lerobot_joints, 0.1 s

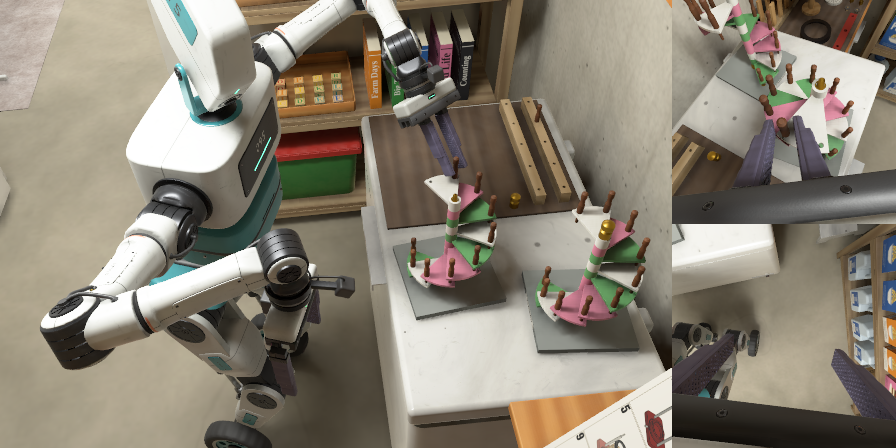R joints -6 112 28 114 -61 99 -147, 338 -380 254, 0 0 -100, 0 -100 0, 128. L joints 115 49 -96 114 -89 61 33, 520 99 260, 50 -38 -78, -59 -80 1, 24. Torso joints 361. Base. Camera 603 -910 1248, -21 62 -76, 96 26 -6
{"right_j1.pos": -6.4, "right_j2.pos": 111.8, "right_j3.pos": 28.2, "right_j4.pos": 114.0, "right_j5.pos": -61.3, "right_j6.pos": 99.1, "right_j7.pos": -146.9, "right_grip.pos": 100, "left_j1.pos": 115.3, "left_j2.pos": 48.7, "left_j3.pos": -96.1, "left_j4.pos": 113.9, "left_j5.pos": -89.3, "left_j6.pos": 60.8, "left_j7.pos": 33.4, "left_grip.pos": 19, "t1.pos": 360.5, "forward.pos": 0.0, "left.pos": 0.0, "turn_left.pos": 0.0}

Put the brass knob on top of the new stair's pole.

{"right_j1.pos": -6.4, "right_j2.pos": 111.8, "right_j3.pos": 28.1, "right_j4.pos": 114.0, "right_j5.pos": -61.3, "right_j6.pos": 99.1, "right_j7.pos": -146.9, "right_grip.pos": 100, "left_j1.pos": 115.6, "left_j2.pos": 48.7, "left_j3.pos": -95.8, "left_j4.pos": 113.8, "left_j5.pos": -88.7, "left_j6.pos": 61.3, "left_j7.pos": 33.2, "left_grip.pos": 19, "t1.pos": 360.6, "forward.pos": 0.0, "left.pos": 0.0, "turn_left.pos": 0.0}
